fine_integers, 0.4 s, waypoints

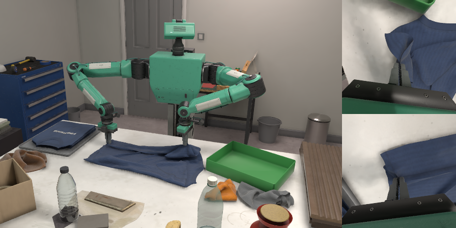R 363 -359 840, -1 1 -100, 20 98 1, 5. L 411 123 913, -12 2 -99, 95 -27 -13, 4. Base. Camera 2000 385 1687, -91 -20 -35, -22 98 2
36279,-35857,84004,-3179,-31120,-118,460,41064,12265,91269,-24289,-18369,1285,418,0,0,0

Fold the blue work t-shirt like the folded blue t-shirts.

36320,-35846,84098,-3179,-31121,-112,671,38912,12758,87168,-24717,-18672,570,641,2,23,4
